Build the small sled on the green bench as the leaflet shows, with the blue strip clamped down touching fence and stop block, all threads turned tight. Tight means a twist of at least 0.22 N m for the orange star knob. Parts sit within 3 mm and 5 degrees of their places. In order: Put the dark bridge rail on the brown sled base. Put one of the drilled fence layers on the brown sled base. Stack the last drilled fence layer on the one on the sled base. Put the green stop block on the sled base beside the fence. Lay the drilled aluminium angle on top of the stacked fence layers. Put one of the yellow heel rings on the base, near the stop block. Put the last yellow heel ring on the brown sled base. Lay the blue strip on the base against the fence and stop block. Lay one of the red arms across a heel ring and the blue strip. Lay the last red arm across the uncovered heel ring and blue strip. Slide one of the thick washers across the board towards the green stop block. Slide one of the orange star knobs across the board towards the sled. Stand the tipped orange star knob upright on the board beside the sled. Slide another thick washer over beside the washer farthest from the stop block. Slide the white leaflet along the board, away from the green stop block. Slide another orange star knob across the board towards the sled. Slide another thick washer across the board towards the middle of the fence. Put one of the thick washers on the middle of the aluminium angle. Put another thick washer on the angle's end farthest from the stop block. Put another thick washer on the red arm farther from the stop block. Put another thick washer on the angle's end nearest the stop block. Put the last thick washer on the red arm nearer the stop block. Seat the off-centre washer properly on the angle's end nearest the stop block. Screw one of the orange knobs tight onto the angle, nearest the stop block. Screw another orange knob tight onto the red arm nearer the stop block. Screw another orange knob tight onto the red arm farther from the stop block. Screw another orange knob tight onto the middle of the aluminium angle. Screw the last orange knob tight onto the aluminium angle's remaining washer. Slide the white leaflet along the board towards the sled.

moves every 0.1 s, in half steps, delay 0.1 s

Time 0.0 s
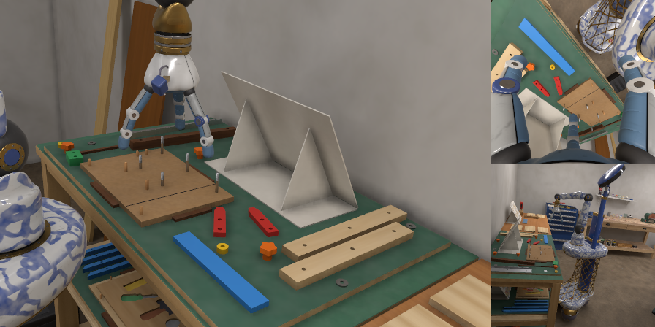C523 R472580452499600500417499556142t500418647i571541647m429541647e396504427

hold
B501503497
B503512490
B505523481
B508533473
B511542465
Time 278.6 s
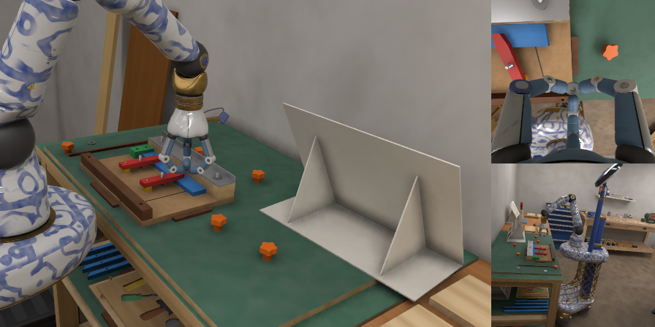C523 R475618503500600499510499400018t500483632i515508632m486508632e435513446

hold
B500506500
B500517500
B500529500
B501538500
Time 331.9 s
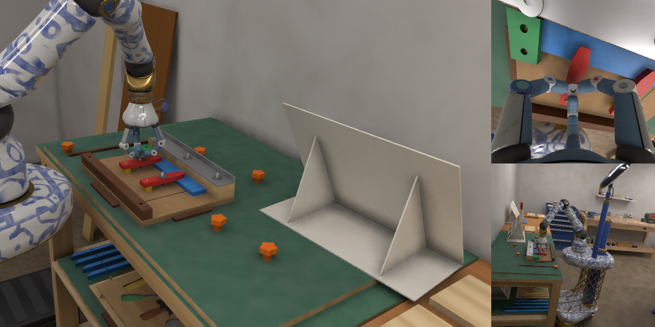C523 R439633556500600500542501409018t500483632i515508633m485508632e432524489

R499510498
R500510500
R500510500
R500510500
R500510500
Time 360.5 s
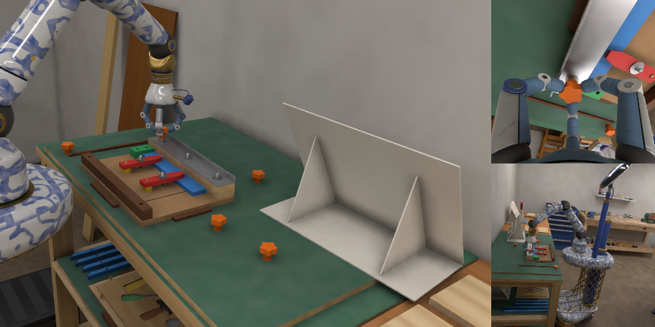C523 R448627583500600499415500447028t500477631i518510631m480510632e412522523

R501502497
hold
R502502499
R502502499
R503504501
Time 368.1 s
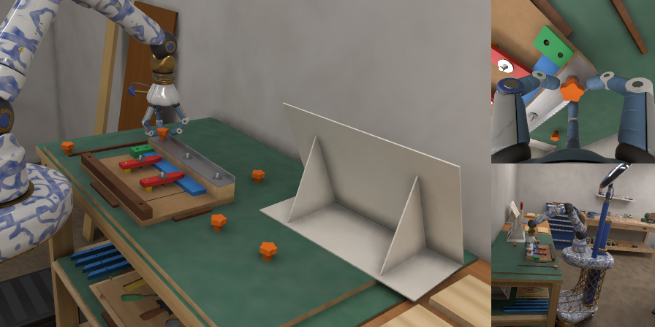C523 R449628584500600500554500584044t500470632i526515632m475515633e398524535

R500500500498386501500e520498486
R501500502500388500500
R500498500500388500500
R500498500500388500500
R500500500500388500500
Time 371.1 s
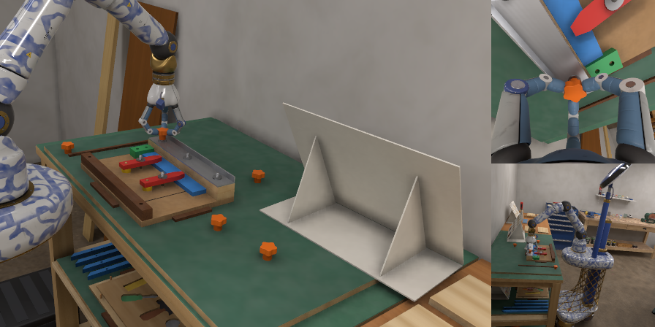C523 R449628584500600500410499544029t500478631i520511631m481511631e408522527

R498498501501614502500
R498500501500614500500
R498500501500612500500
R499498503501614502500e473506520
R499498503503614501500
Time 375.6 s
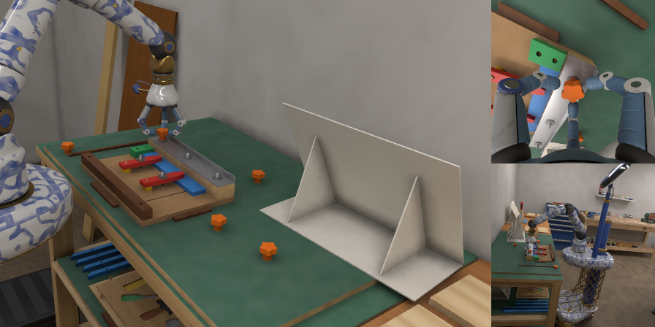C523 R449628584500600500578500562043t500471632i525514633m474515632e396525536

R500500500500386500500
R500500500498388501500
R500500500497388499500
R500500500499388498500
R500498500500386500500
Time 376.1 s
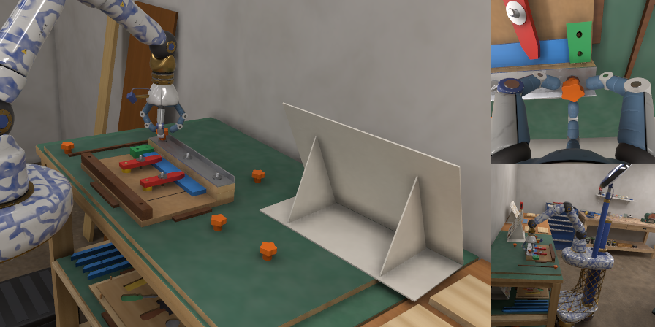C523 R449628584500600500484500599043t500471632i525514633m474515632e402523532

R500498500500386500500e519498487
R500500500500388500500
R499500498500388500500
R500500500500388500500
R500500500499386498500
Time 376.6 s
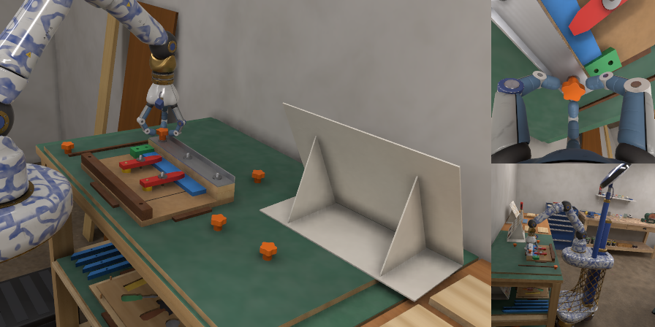C523 R449627584499600501407499536043t500471632i525514633m474515632e408522527

R500500500499386498500
R500500500500388500500
R500500500500396500500e517502487
R500500500500436500500
R500498500500476500500
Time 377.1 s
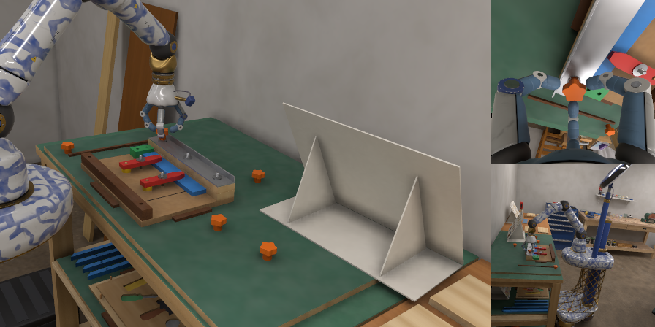C523 R449628584499600500419500441043t500471632i525514633m474515632e414523523

hold
hold
R497500499500506500500t500504501i497499500m502499501
R499500498500508500500t500506501i492496500m507496501
R500500500500510500500t500506500i494496500m509494500
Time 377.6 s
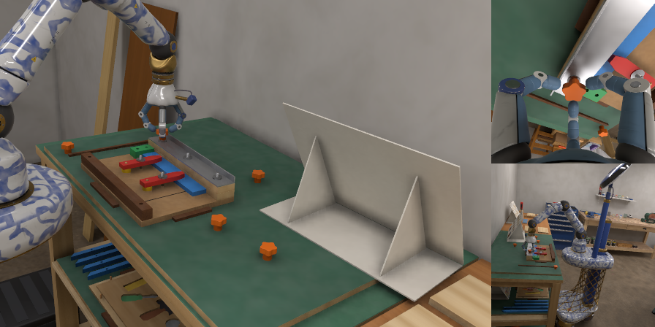C523 R449627584499600500421500439041t500472633i524514633m475515633e414523523

R500500500500510500500m504497500
R500500500500512500500t500500499i500500499m505497499
R500500500500516500500t500501498i494497497m503498498
R501500502500536500500t500504497i490495495m507496496
R501500502500560500500t500505497i489495494m508495495
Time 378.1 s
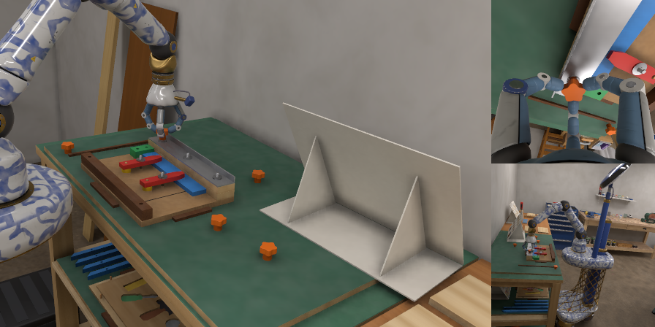C523 R449628584499600500413500450030t500476632i521511633m482511633e413523523

R501498502500586500500i489495494m508495495
R501498502500604500500t500505497i488495493m509494494
R501498502500612500500t500506497i486494492m510493493
R500498500502614499500t500507497
R501498502502616499500e473500519
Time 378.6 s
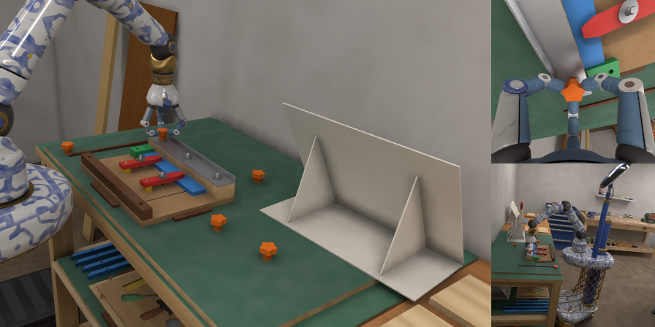C523 R449628584500600500403500524028t500477631i521510632m482511632e409523526

R501498502501616502500
R501498502501614502500
R500498500500614500500
R500498500500614500500
R500498500500614500500
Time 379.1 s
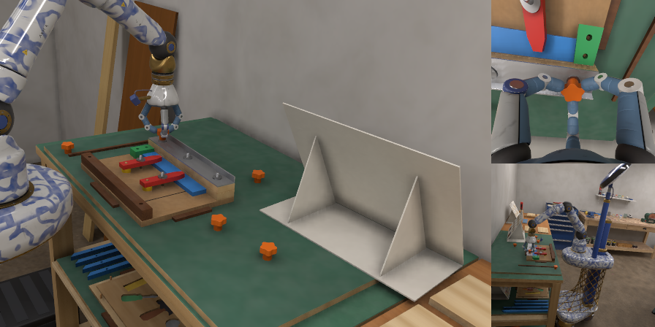C523 R449628584500600500485500599028t500477632i520510632m482510632e403523531

R500498500502614499500e473506520
R500498500502614499500
R500498500502612499500
R500498500501612502500m511494492
R500498500501614502500
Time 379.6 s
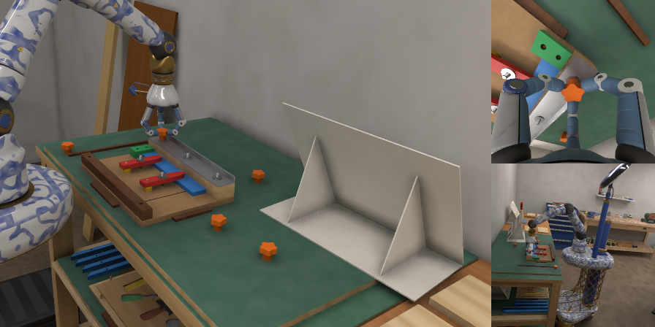C523 R449628584500600500579500562028t500477632i520510632m482510632e397525536

R500498500502614499500e472510523
R500498500501614497500
R500498500500614500500
R500498500500614500500
R500498500500614500500
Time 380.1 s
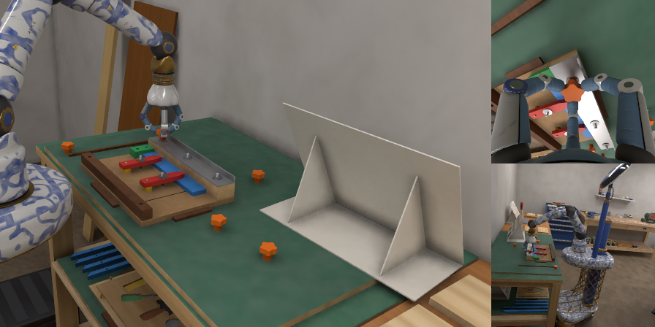C523 R449628584499600500592501462028t500477632i519511632m482510632e391528542

R500498500500614500500
R500498500499612498500e470520524
R500498500499614498500
R500498500500614500500
R500498500500614500500
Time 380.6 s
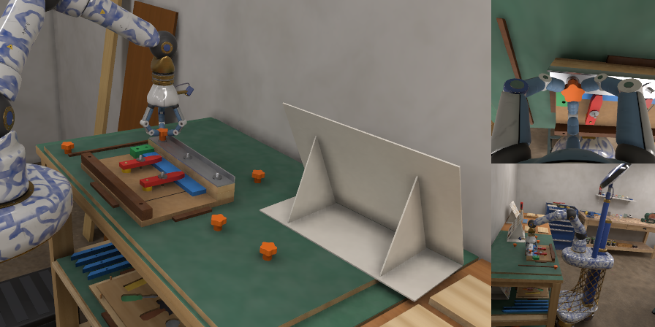C523 R449628584499600500512500401028t500477632i519511633m482511632e384533547

R500498500500606500500
R500498500500568500500
hold
hold
hold
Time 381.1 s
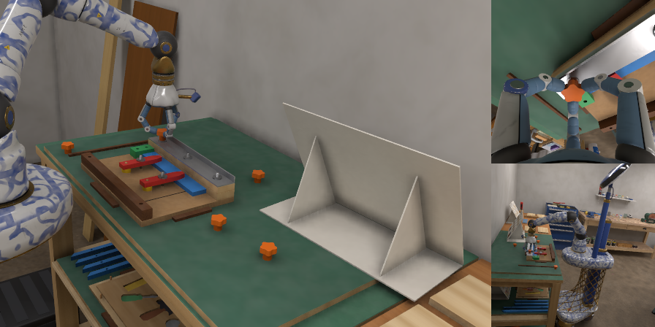C523 R449628584499600500452500412028t500478632i519511633m482511632e381536551

R500498500500494500500t500503498i493497496m506496496
R500498500500490500500t500500501i500499500m501500500e496502501
R500498500500488500500t500499500i501500500m499501500
R500498500500488500500t500498500i502501500m499501500
R500498500500486500500t500498499m499501499
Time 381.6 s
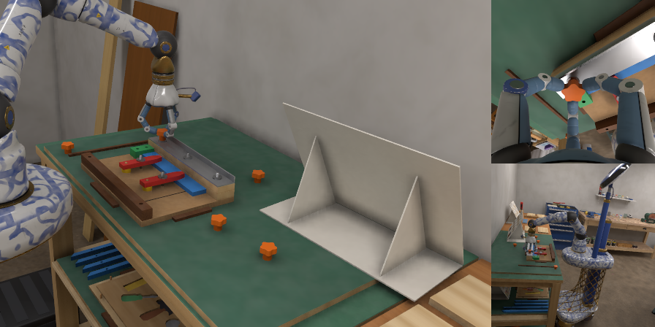C523 R449628584500600500458500409031t500476633i521512633m480511633e380537551

R499500498500480500500t500497499i502501499m498501499
R499500498500460500500t500495500i504502500m495504500
R499500498499440498500i504502500
R500498500499416498500i503502500m496502500
R500498500498398501500
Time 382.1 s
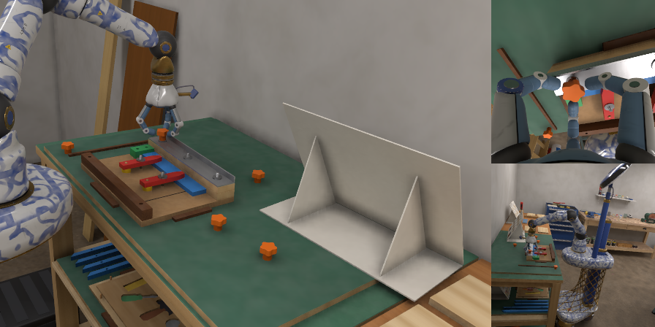C523 R449628584500600500487500401040t500471632i524514633m476514632e382534549

R502498499498388501500
R500500500500386500500e518482480
R498500501500386500500
R500500500500388500500
R502498499500386500500
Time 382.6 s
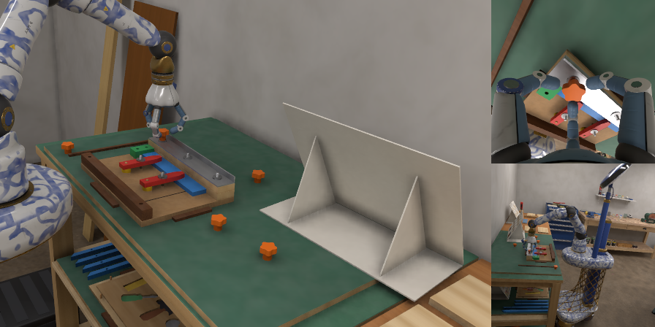C523 R448628584500600500583500445043t500470632i526515633m474514632e388529544

R500498500500386500500
R498498501500388500500
R500500500498388501500
R500500500498388501500e520492484
R500500500500388500500
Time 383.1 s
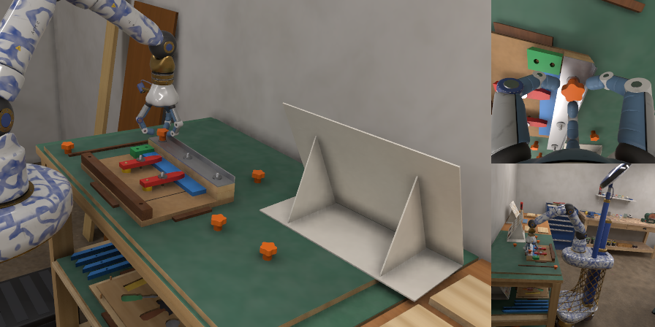C523 R449628584500600500589500545043t500470632i526515633m474514632e395525538

R500500500500386500500
R502498499500388500500
R500498500500388500500
R500500500499388498500
R500500500499388498500e517498487
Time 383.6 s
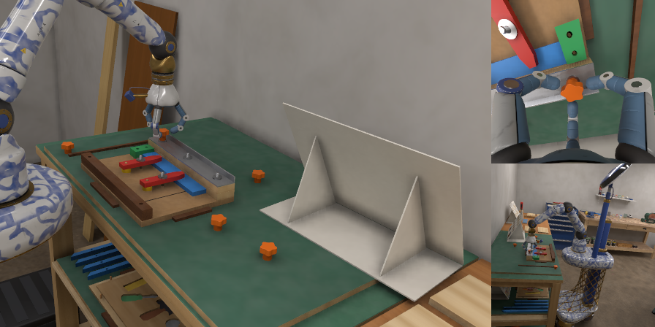C523 R449628584500600500505500600043t500470632i526515633m474514632e401523532

R500500500498388501500
R500500500498388501500
R500500500500386500500
R498498501500386500500
R500498500499386498500
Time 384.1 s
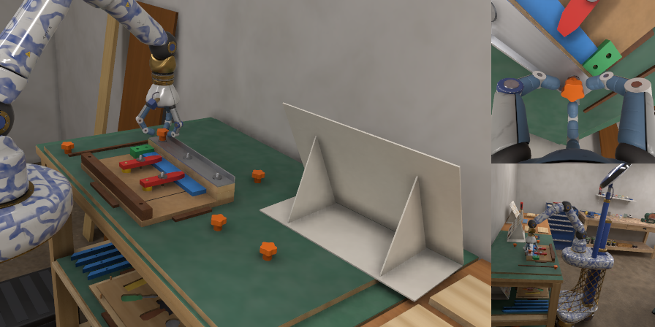C523 R449628584500600500416500554043t500470632i526515633m474514632e407523528

R500500500499388498500
R499500498498388501500e517502487
R499500498498388501500
R500500500500396500500
R500500500500434500500
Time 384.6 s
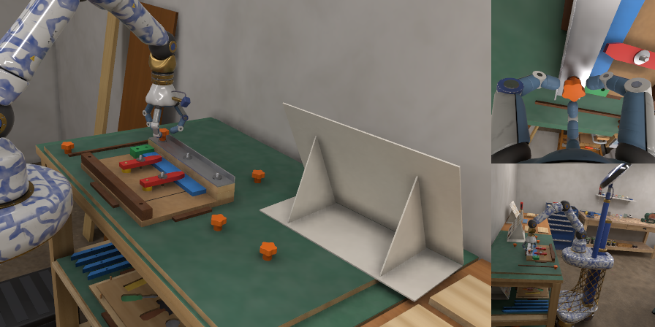C523 R449628584500600500411500454043t500470632i526515633m474514632e412523524

R500500500500474500500
hold
hold
R500498500500506500500t500504501i498498500m502499501
R500498500500510500500t500509501i493496500m507497501
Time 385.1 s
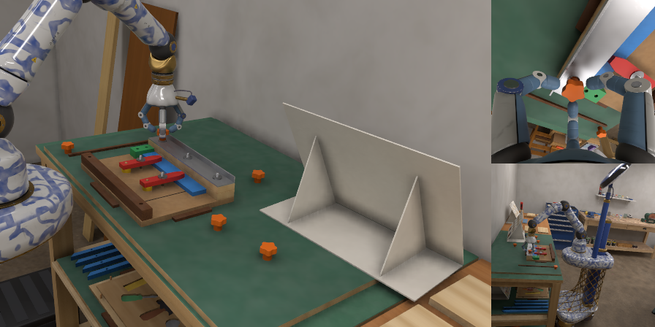C523 R449628584500600500422500437043t500470632i526515633m474514632e414523523

R500500500500510500500t500502500i497498500m503499500
R500500500500510500500t500503499i496498498m504498498
R500500500500512500500t500505497i492496495m507496495
R500500500502516499500t500509495i488493492m512493492
R500500500502536499500t500508496m510494494
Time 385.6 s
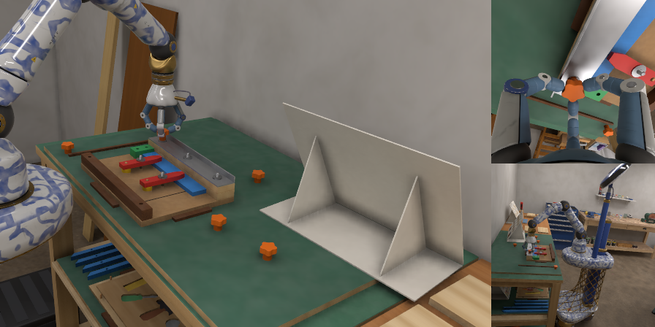C523 R449628584500600500416500446030t500478631i520511631m480512631e413523523

R500498500500560500500t500506497i490495495m508495496
R500498500500586500500
R500498500501604502500t500507497i489494494m509494495
R500498500501612502500t500507496i488494493m510494494
R500498500501614502500e473500520
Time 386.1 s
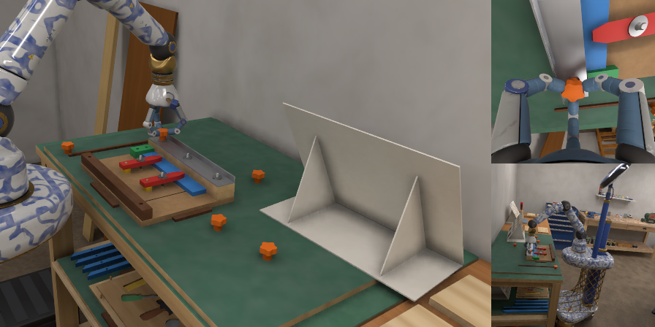C523 R449628584500600500401500515029t500479632i520511632m481511631e410523525

R500498500500614500500
R498498501500612500500
R499498498502612499500
R499498498502614499500
R498498501501614502500
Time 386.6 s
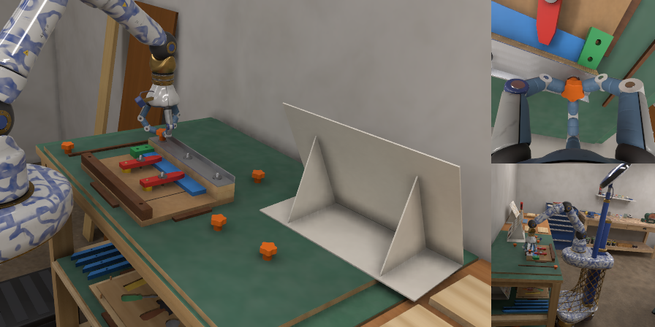C523 R449628584500600500464500593029t500478631i520511631m481511631e404523530

R498498501501614502500
R498498501502614499500
R498498501502614499500e472506521
R498498501500614500500
R498498501500614500500
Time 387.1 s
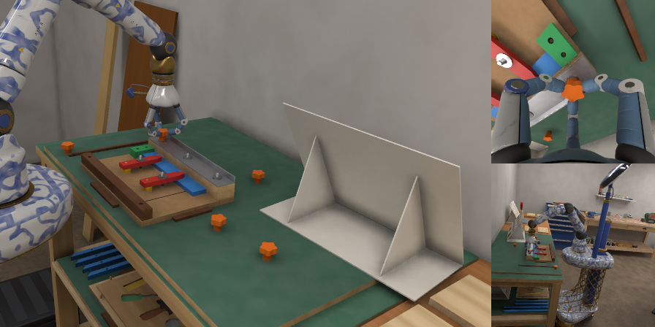C523 R449628584500600500564500577029t500478631i519511632m480511631e398524535

R498498501502614499500
R498498501502614499500
R498498501500614500500
R500498500500614500500e473514525
R500498500500614500500
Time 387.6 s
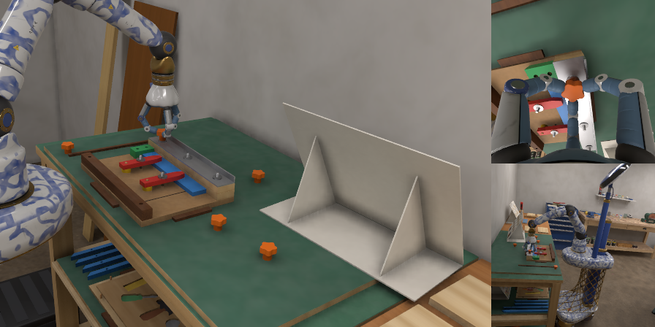C523 R449628584500600500598500482029t500479631i519512632m480511631e392527540

R500498500502614499500
R500498500502614499500
R500498500500614500500
R500498500500614500500e474526527
R500498500500614500500
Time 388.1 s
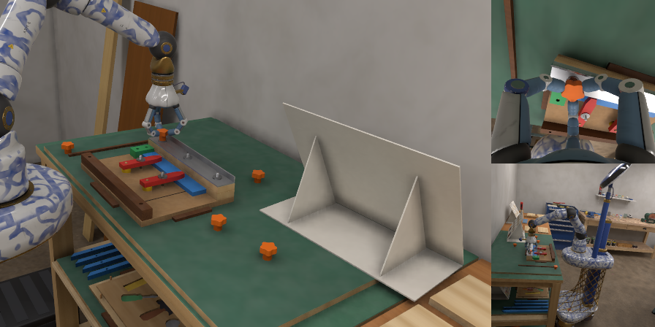C523 R449628584500600500532501405028t500478632i519511632m481511631e386531546

R500498500500612500500
R502498499500606500500
R502498499500566500500
R502498499500526500500
hold
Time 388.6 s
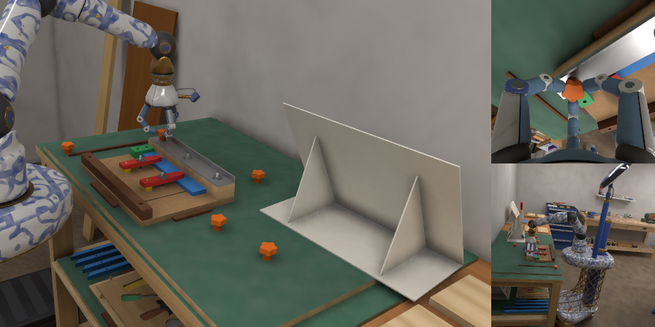C523 R449628584500600500453500412029t500479632i519511632m481511631e380537551

hold
R502498499500492500500t500505498i492494495m508496496
R502498499500488500500t500502499i497498498m503498498
R502498499500488500500t500499500i501500500m500501500
R500498500500486500500t500498500m499501500
